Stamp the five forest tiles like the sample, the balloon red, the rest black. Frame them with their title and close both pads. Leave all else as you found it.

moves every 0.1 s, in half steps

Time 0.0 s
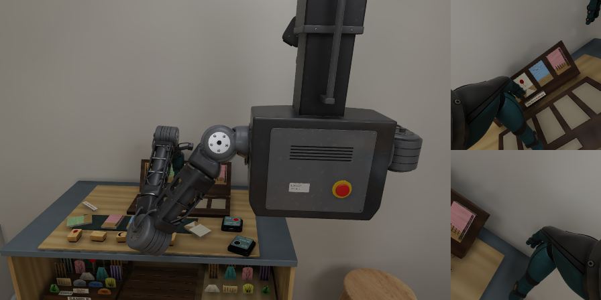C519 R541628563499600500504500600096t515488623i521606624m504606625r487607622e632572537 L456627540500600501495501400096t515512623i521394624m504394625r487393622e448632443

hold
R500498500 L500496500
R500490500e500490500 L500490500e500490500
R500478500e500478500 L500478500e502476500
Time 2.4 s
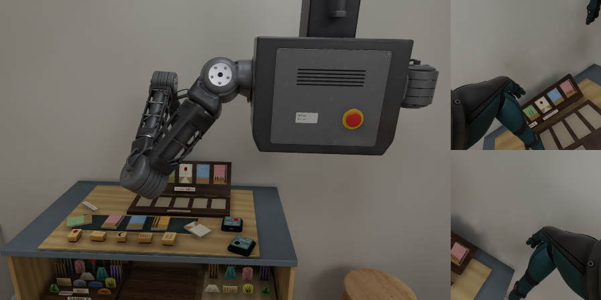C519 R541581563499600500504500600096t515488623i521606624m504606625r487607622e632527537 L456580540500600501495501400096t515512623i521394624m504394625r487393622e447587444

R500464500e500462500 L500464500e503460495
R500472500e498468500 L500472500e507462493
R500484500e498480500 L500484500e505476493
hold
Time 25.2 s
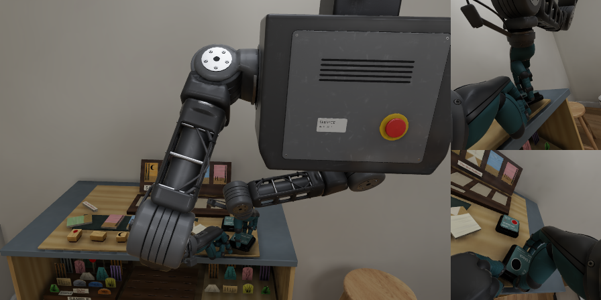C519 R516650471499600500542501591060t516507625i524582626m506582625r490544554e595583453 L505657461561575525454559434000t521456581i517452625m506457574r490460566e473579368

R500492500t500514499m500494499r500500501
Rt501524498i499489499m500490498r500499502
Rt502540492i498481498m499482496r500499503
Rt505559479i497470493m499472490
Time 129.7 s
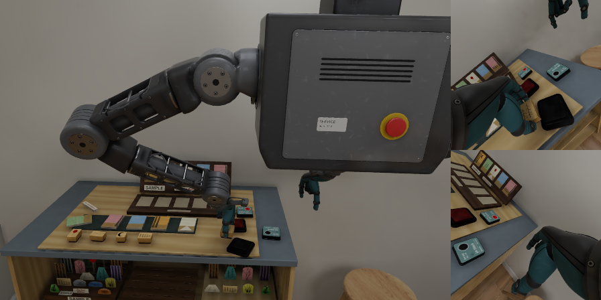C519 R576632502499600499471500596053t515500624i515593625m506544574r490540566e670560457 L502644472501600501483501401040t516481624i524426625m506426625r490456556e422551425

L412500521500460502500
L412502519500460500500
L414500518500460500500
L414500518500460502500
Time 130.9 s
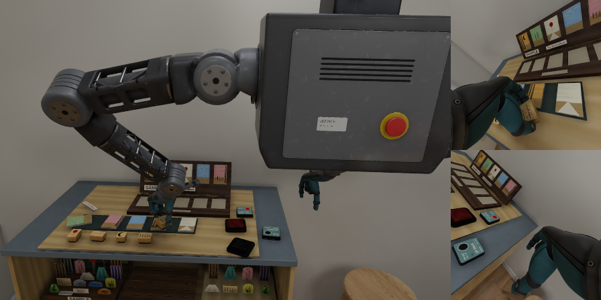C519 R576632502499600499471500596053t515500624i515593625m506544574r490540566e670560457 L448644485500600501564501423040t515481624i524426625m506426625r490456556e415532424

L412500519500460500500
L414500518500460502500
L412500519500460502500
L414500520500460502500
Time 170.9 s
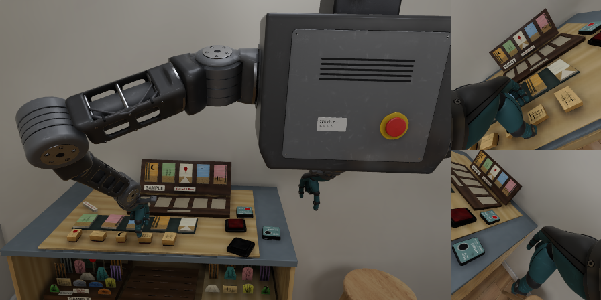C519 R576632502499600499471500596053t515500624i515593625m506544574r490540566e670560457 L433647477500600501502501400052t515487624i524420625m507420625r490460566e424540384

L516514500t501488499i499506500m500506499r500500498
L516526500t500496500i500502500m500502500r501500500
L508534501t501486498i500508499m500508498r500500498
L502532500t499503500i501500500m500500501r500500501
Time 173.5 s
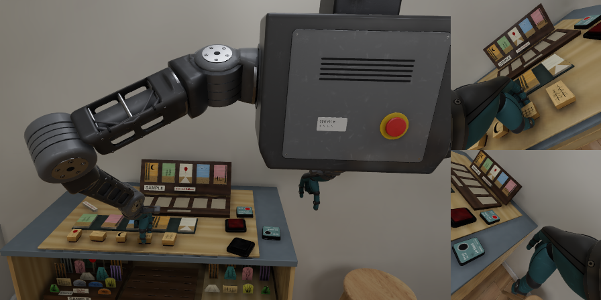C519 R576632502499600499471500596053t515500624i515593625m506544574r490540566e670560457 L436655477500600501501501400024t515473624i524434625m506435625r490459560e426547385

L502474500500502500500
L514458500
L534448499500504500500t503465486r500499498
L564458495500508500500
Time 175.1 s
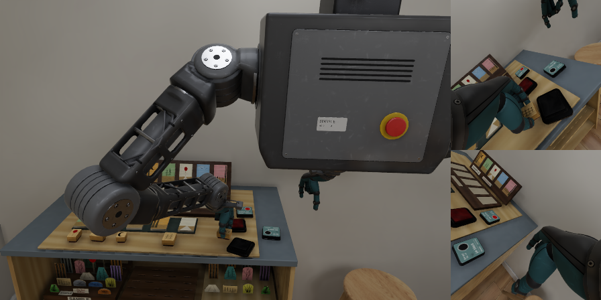C519 R576632502499600499471500596053t515500624i515593625m506544574r490540566e670560457 L505645471500600501472501404024t515473624i524435625m506435625r490458556e446568376

L568502494500508498500
L544500498500506498500
L528500498500504500500
hold
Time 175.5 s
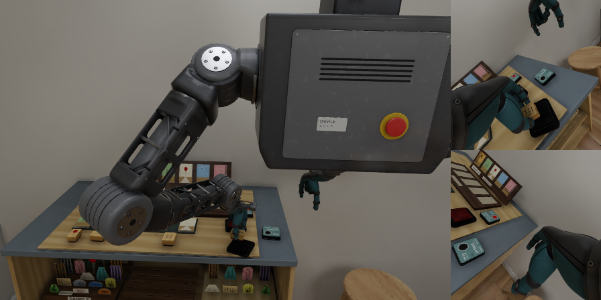C519 R576632502499600499471500596053t515500624i515593625m506544574r490540566e670560457 L513645470500600501468501405024t515473624i524435625m506435625r490458556e451573377

hold
L500500500
hold
hold
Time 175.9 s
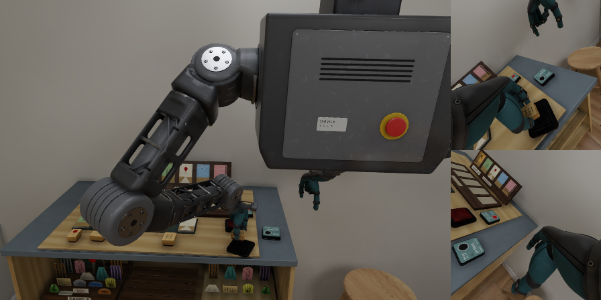C519 R576632502499600499471500596053t515500624i515593625m506544574r490540566e670560457 L514645470500600501468501405024t515473624i524435625m506435625r490458556e451574377

Le522504483
Le548508467
Le563510459
Le567510460
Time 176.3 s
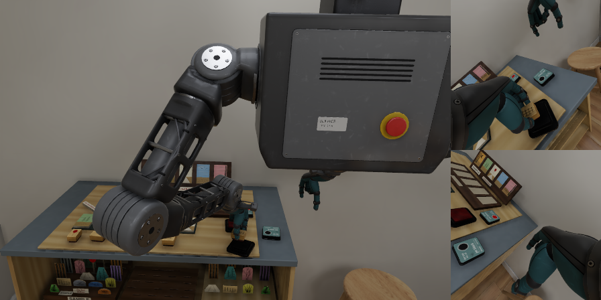C519 R576632502499600499471500596053t515500624i515593625m506544574r490540566e670560457 L514645470500600501468501405024t515473624i524435625m506435625r490458556e459575372

Le570508464
Le570506468
Le573506471
L502502500e570504478
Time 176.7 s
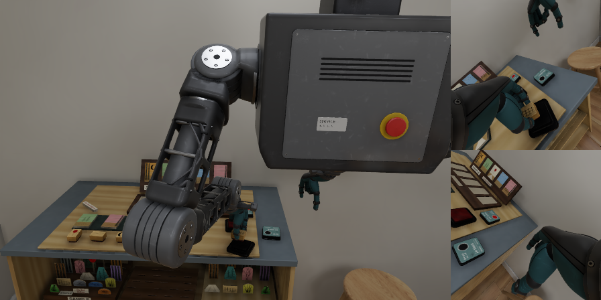C519 R576632502499600499471500596053t515500624i515593625m506544574r490540566e670560457 L513645470500600501468501405024t515473624i524435625m506435625r490458556e473576365

L506510501500498500500
L510518501500494498500
L508524501
L506526499
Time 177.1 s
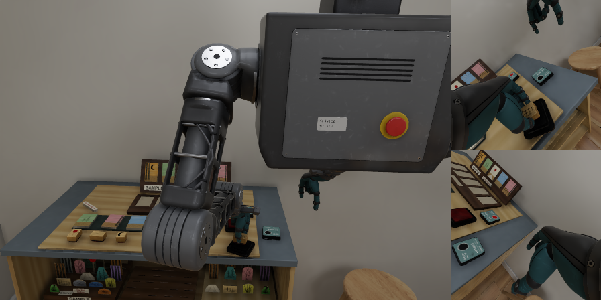C519 R576632502499600499471500596053t515500624i515593625m506544574r490540566e670560457 L515649470501600501470501404024t515473624i524435625m506435625r490458556e481577363

L502524502
L500518500
L500512498
L499510496
L499498496
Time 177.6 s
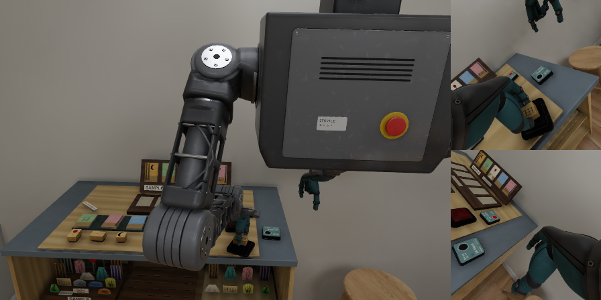C519 R576632502499600499471500596053t515500624i515593625m506544574r490540566e670560457 L515651470501600501470501404024t514473624i524435625m506435625r490458556e481578364

L496482499
L479468505500498500500
L453462513
L422474519500496500500
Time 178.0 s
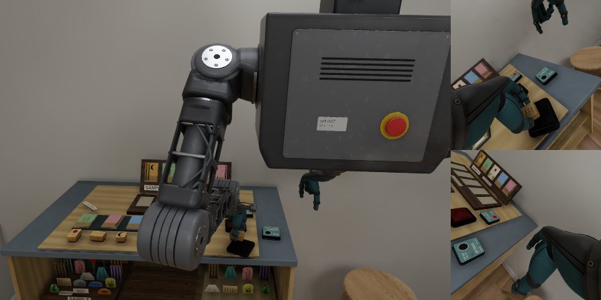C519 R576632502499600499471500596053t515500624i515593625m506544574r490540566e670560457 L511646471501600501471501404024t514473624i524435625m506435625r490458556e478577364

L400488524500494500500
L389496528500492500500
L387500530500494502500
L387502530500494502500
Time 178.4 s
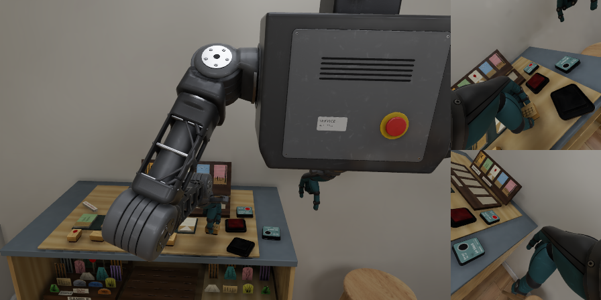C519 R576632502499600500471500596053t515500624i515593625m506544574r490540566e670560457 L489644477501600501475501403024t514473624i524435625m506435625r490458556e462574368

L389500528500494500500
L389500526500492500500
L387502528500492502500
L389502528500494502500
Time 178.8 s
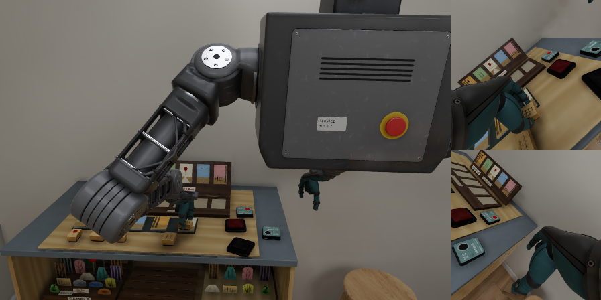C519 R576632502499600500471500596053t515500624i515593625m506544574r490540566e670560457 L466644483501600501480501402024t514473624i524435625m506435625r490458556e448569374

L389500528500494500500
L387500528500494500500
L389502528500494502500
L389502528500494502500
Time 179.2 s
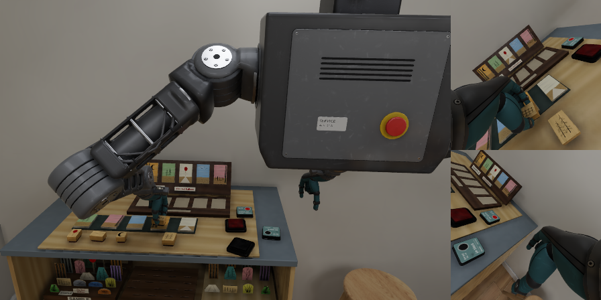C519 R576632502499600500471500596053t515500624i515593625m506544574r490540566e670560457 L443645489500600501484501401024t514473624i524435625m506435625r490458556e436562382

L389502526500492500500i497518493m499517493r500499499
L387500528500492500500
L389500528500494500500e474490546
L391500528500494502500
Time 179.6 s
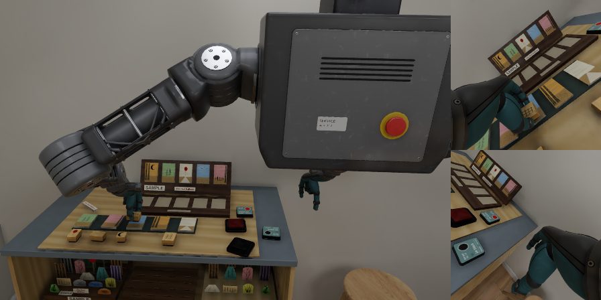C519 R576632502499600500471500596053t515500624i515593625m506544574r490540566e670560457 L420645495501600501489501401024t514473624i522435625m505435625r490457556e429557392

L397502525500494502500
L412502523500494500500
L430500518
L453500511
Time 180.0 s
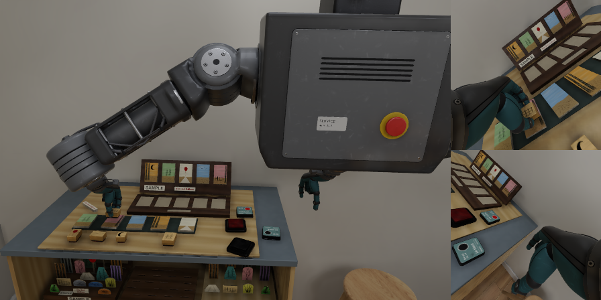C519 R576632502499600500471500596053t515500624i515593625m506544574r490540566e670560457 L401645501501600501493501400024t514473624i522435625m505435625r490457556e427559401

L473502506500498502500
L486502504
L494500501
hold
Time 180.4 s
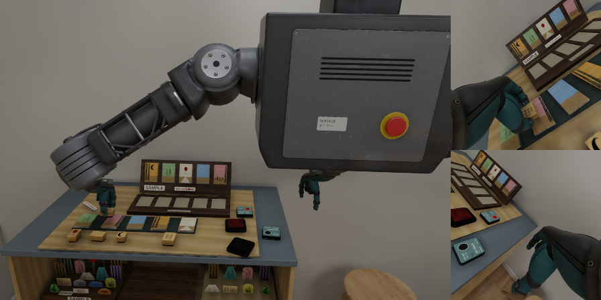C519 R576632502499600499471500596053t515500624i515593625m506544574r490540566e670560457 L397645502500600501493501400024t514473624i522435625m505435625r490457556e427560403

L498500500
hold
Lt502465485
hold
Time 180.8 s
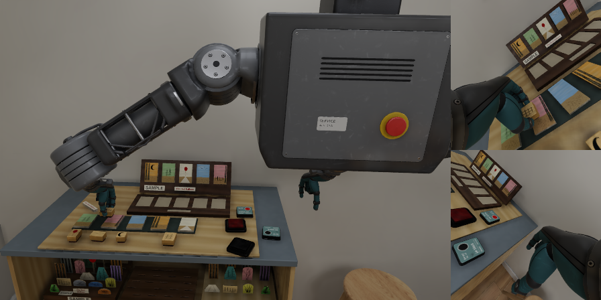C519 R576632502499600499471500596053t515500624i515593625m506544574r490540566e670560457 L397645502500600501493501400024t514473624i522435625m505435625r490457556e427560403

hold
L508510499500498498500
L512522496500496498500
L512532496
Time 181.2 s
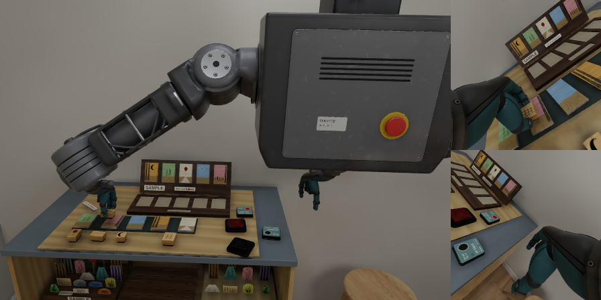C519 R576632502499600499471500596053t515500624i515593625m506544574r490540566e670560457 L398647501501600501495501400024t513473624i522435625m505434625r490457556e428561403

L508532499500498500500
L504528499
L502522500
L500514498
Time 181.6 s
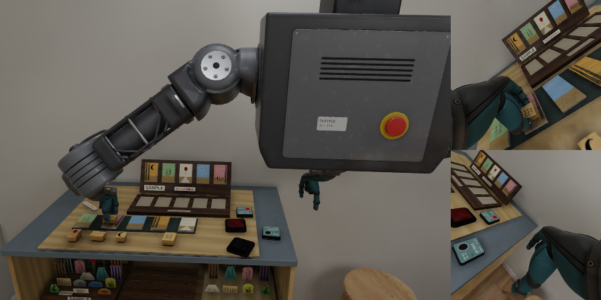C519 R576632502499600499471500596053t515500624i515593625m506544574r490540566e670560457 L399652501501600501496501400024t513474624i522435625m505435625r490457556e430565404

L502508498
L502498498
L501484496t505465486i499517494
L511464492e482468476
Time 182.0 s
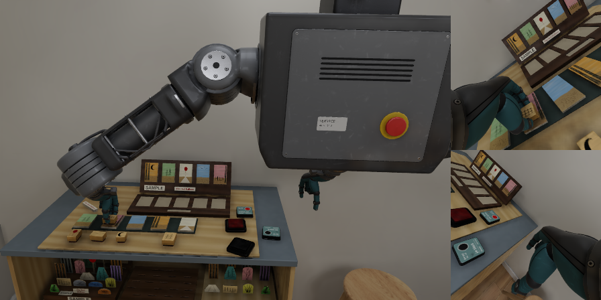C519 R576632502499600499471500596053t515500624i515593625m506544574r490540566e670560457 L400651501501600501496501400024t512474624i523435625m505435625r490457556e430564404

L524452484500498500500
L550462469500496500500
L576480453500494500500
L593494442500494500500
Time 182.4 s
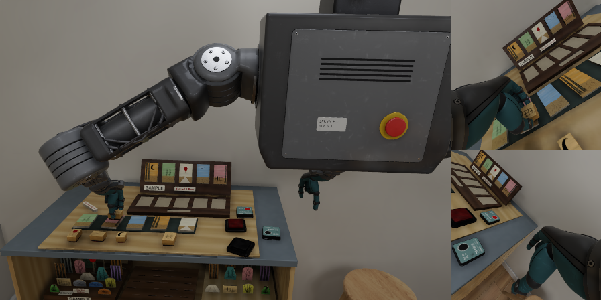C519 R576632502499600499471500596053t515500624i515593625m506544574r490540566e670560457 L409644495500600501498501400024t512474624i523435625m505435625r490457556e427555393

L597498442500494500500
L595502442500494498500
L589506445500494498500
L574516453500494500500t506465486
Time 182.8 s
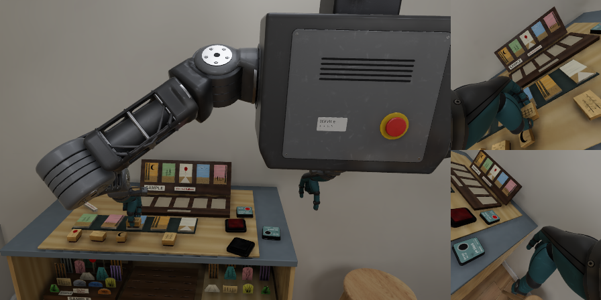C519 R576632502499600499471500596053t515500624i515593625m506544574r490540566e670560457 L428644482500600501503501400024t512474624i523435625m505435625r490457556e436558377

L557528463
L533542479
L513548492
L502540500
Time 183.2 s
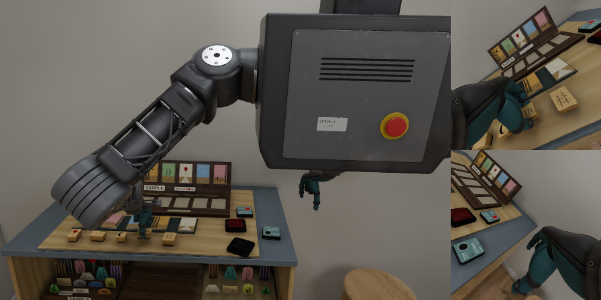C519 R576632502499600499471500596053t515500624i515593625m506544574r490540566e670560457 L436652477500600501504501400024t513474624i523435625m505435625r490457556e444563373

L500526500
L500512500
hold
hold
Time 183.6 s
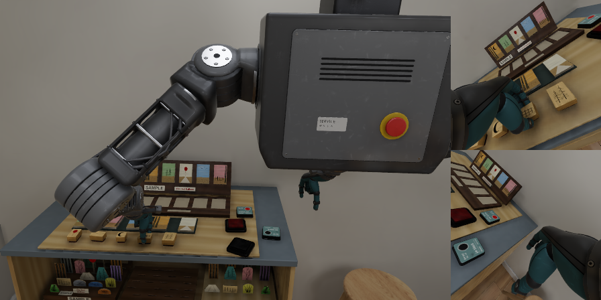C519 R576632502499600499471500596053t515500624i515593625m506544574r490540566e670560457 L436655477500600501504501400024t513474624i523435625m505435625r490457556e444564374

Lt504472491i498513496m500513495
Lt501490498i499505499m500505499
Lt500501500i500499500m500499500
Lt500503500i500497500m500497500
Lt500504500i500495500m500495500
Lt501510500i500488500m500489500r500502504
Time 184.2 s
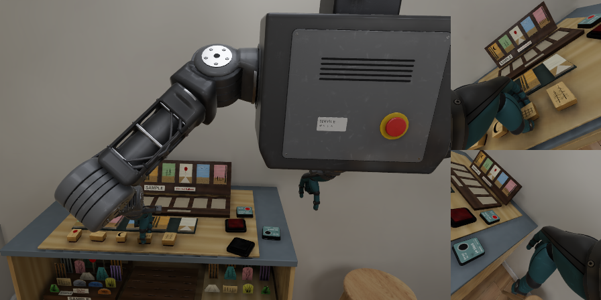C519 R576632502499600499471500596053t515500624i515593625m506544574r490540566e670560457 L436655477500600501504501400031t513477624i523432625m506431626r490457556e444564374

Lt501507500i500492500m500491500r500503506
Lt501504500m501495499r500503507
Lt501500500r500501506
Lt501499500r500500504
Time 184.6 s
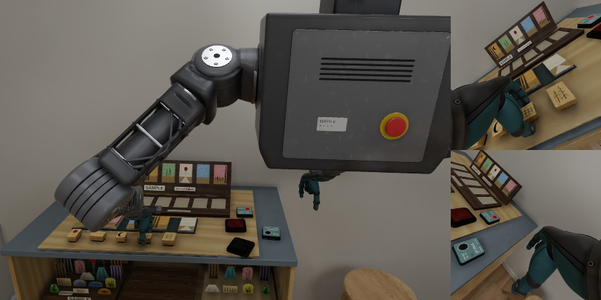C519 R576632502499600499471500596053t515500624i515593625m506544574r490540566e670560457 L436655477500600501504501400045t514484624i523424625m506423625r490460563e444564374

Lr500500503
L500488500
L498474500
L486462500
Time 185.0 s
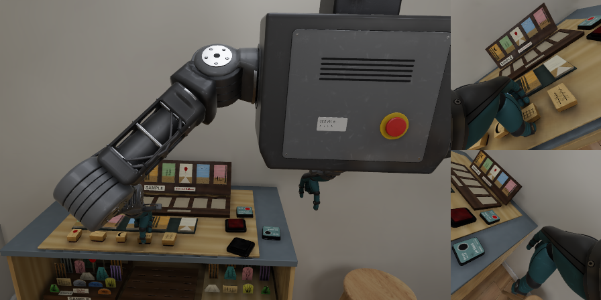C519 R576632502499600499471500596053t515500624i515593625m506544574r490540566e670560457 L436653477500600501504501400044t515483624i523424625m507423625r490460566e444563373

L468456501
L441468500e467464507
L419482502e474480514
L417496500500498500500e492504515
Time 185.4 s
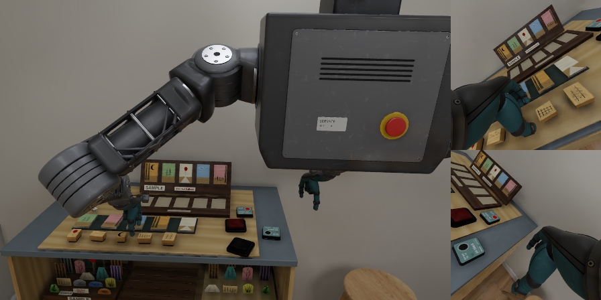C519 R576632502499600499471500596053t515500624i515593625m506544574r490540566e670560457 L428647477500600501504501400044t515483624i523424625m507423625r490460566e438557374

L429500500e498510512
L451504499e494504513
L470502500e491498509
L486500500500500500500e495498505
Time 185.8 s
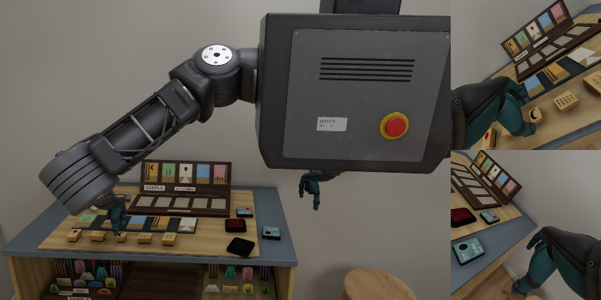C519 R576632502499600499471500596053t515500624i515593625m506544574r490540566e670560457 L414647478500600501505501400044t515483624i523424625m507423625r490460566e437558376

Le498500502
hold
hold
L510508501500498500500
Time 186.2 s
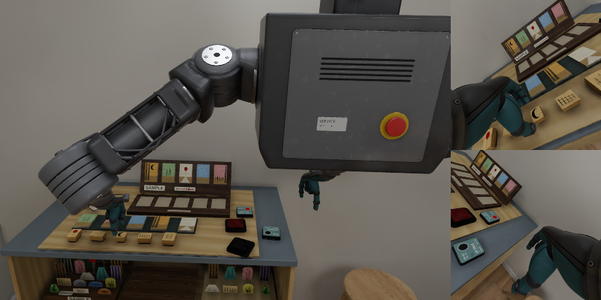C519 R576632502499600499471500596053t515500624i515593625m506544574r490540566e670560457 L413647478500600501505501400044t515483624i523424625m507423625r490460566e437558377

L518518499500494500500
L516530500
L508536501
L500532502
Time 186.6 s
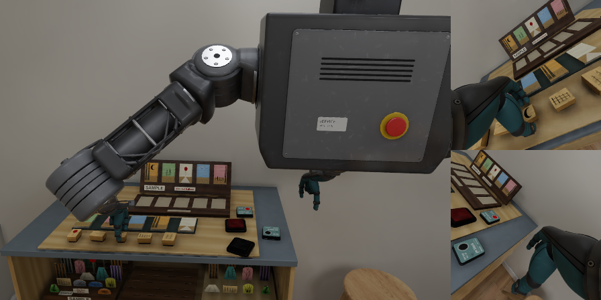C519 R576632502499600499471500596053t515500624i515593625m506544574r490540566e670560457 L416653478500600501508501400044t515483624i523424625m507423625r490460566e439561377

L502526500
hold
hold
L498500500
hold
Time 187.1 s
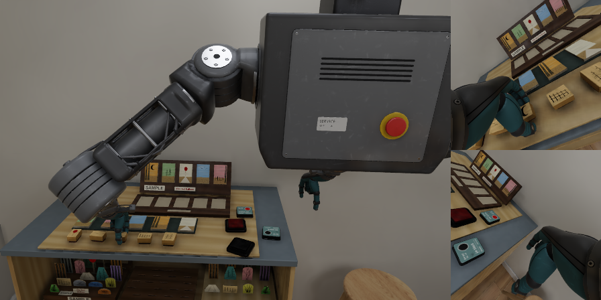C519 R576632502499600499471500596053t515500624i515593625m506544574r490540566e670560457 L416655478500600501508501400044t515483624i523424625m507423625r490460566e439563378

Lt500495500i501504500m500504500
hold
Li500504500m500504500
Lt500496500i500504500m500504500
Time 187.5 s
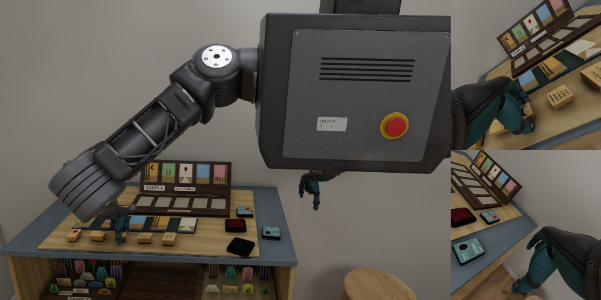C519 R576632502499600499471500596053t515500624i515593625m506544574r490540566e670560457 L416655478500600501508501400036t515478624i524428625m507428625r490460566e439563378

Li500504500m500504500
Lt500497500i500504500m500504500
Lt500496500i500504500m500504500
Li500504500m500504500
Lt500501500i500502500m500501500
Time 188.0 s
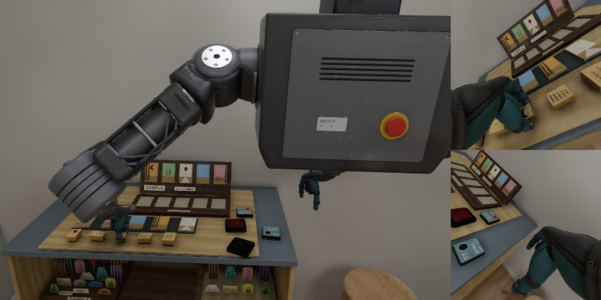C519 R576632502499600499471500596053t515500624i515593625m506544574r490540566e670560457 L416655478500600501508501400028t515475624i524433625m507432625r490460566e439563378

Lt501488497i499505498m500505498r500500499
Lt502473491i498511496m499511495r500500497
Lt504463485i498516494m499515493
Lt504466486m499515494r500500497
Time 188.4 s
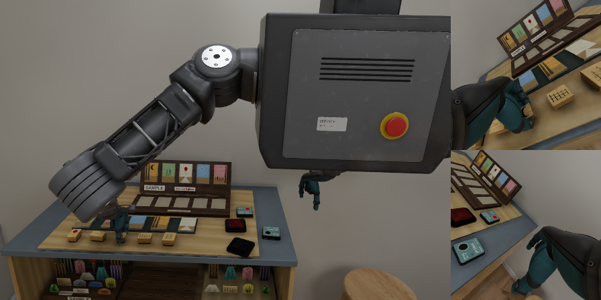C519 R576632502499600499471500596053t515500624i515593625m506544574r490540566e670560457 L416655478500600501508501400024t515473624i524434625m506433624r490460564e439563378

Li498517495m499516494r500500497
L500498500
L500486500i497518494r500500497
L504470499
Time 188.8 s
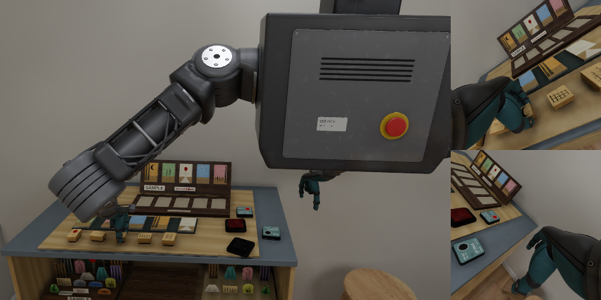C519 R576632502499600499471500596053t515500624i515593625m506544574r490540566e670560457 L416654478500600501508501400024t515472624i524433625m506433625r490460560e439562378

L520454497m500517493r500499497
L542446498
L574460495
L598480494500502500500t503467487r500499499
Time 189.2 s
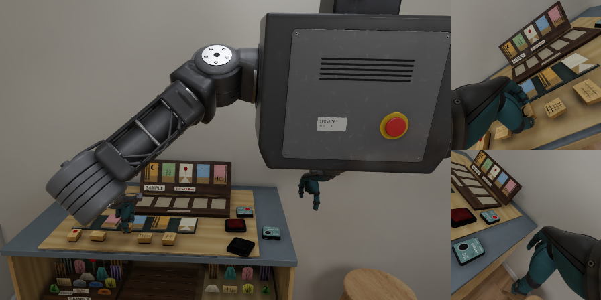C519 R575632502499600499471500596053t515500624i515593625m506544574r490540566e670560457 L424645477500600501508501400024t515472624i523433625m507433625r490459557e443561372

L614494492
L616500491500502500500
L616502493500502498500r500499499
L614502494500504498500
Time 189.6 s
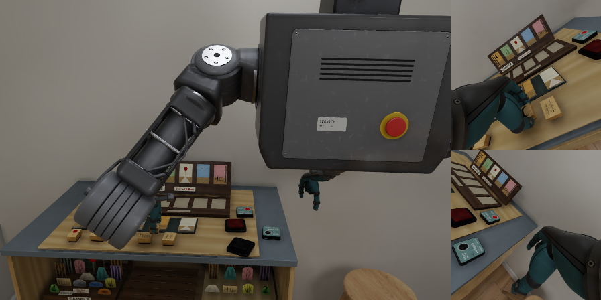C519 R576632502499600499471500596053t515500624i515593625m506544574r490540566e670560457 L448644475500600501506501400024t515472624i523434625m507433625r490458557e457568365

L614502492
L616502491
L616502493500502500500e571520486
L614502494500504500500e539508490
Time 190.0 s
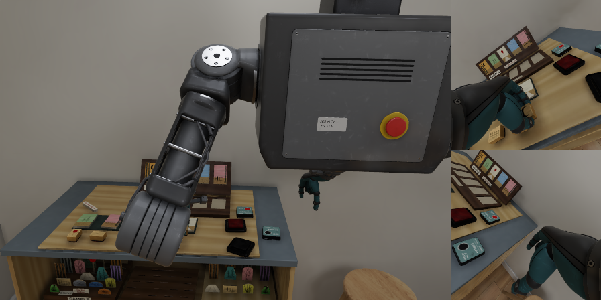C519 R576632502499600499471500596053t515500624i515593625m506544574r490540566e670560457 L472645473500600501505501400024t515472624i523434625m507433625r490457556e473573361

L612502492e515500494
L614502492500504498500e508500499
L614502492e505506505
L608502493e501510510
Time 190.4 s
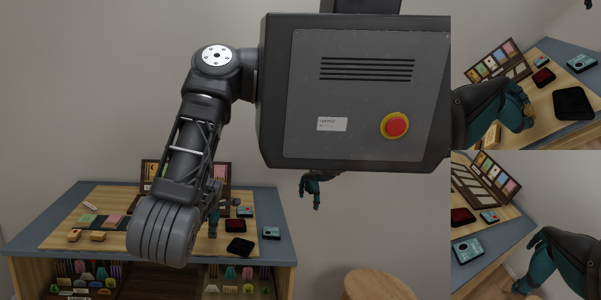C519 R576632502499600499471500596053t515500624i515593625m506544574r490540566e670560457 L495645471501600501502501400024t515472624i523434625m507433625r490457556e476574361

L594500493500502500500e506514511
L576500495e508512511
L552502497500502500500e503510510
L532502497e497506508
